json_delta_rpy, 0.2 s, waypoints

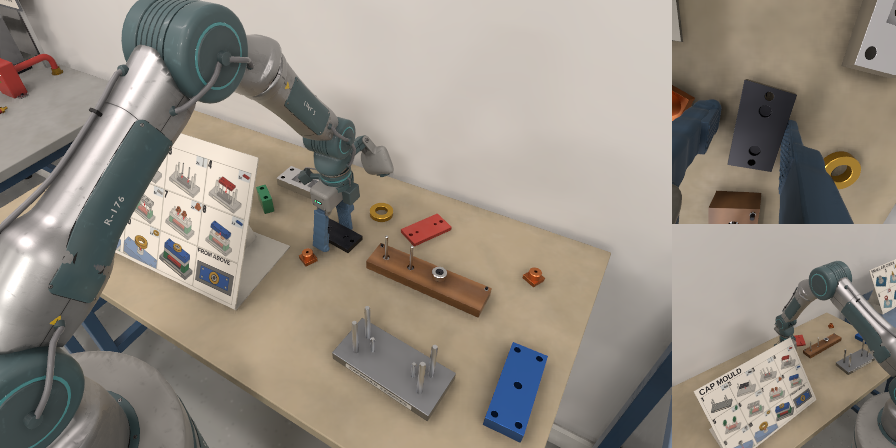R 645 176 14, 10 2 -100, 98 16 10, 68. Base. Camera 154 -426 758, 45 57 -69, 75 -66 -6

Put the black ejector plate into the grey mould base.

{"arm": {"position": {"x": -0.4, "y": 0.2, "z": 0.2}, "rotation": {"roll": 0.2, "pitch": -0.3, "yaw": 0.7}, "grip": 0.16}, "base": {"forward": 0.6, "left": 0.1, "turn_left": 0.0}}
